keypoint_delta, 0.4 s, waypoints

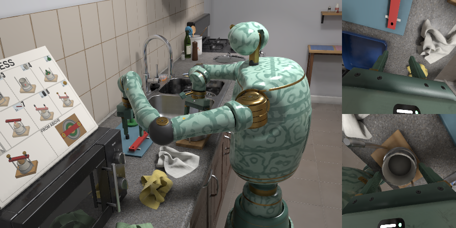R 89 638 1391, -12 98 -12, -69 1 73, 102. L -173 585 1202, -1 100 0, 95 1 -30, 57. Base. Camera 726, -1 39 92, 100 4 0

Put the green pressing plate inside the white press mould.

R500470500 L500500500 B500500500
